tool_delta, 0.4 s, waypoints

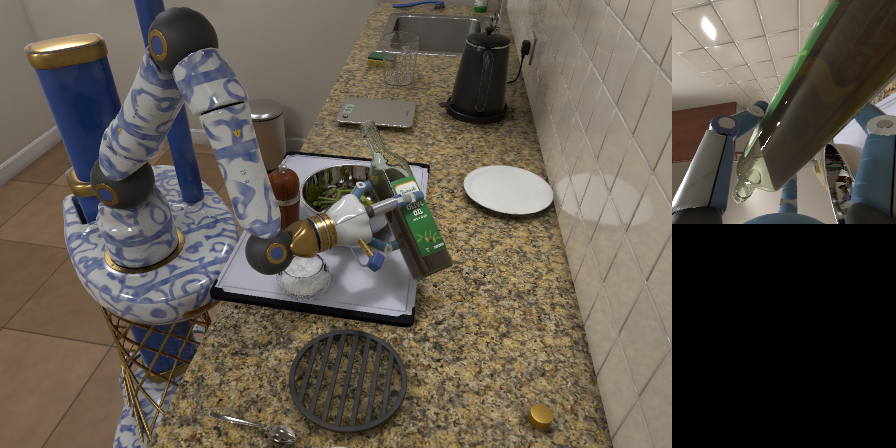R 114 499 694, 88 0 48, -31 77 56, 92, tips 0 -28 153, 51 43 146, -53 43 145. Camera 665, -1 62 79, 100 1 0

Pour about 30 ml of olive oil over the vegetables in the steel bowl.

R496516502496494473485t500535484i492479502m510479502
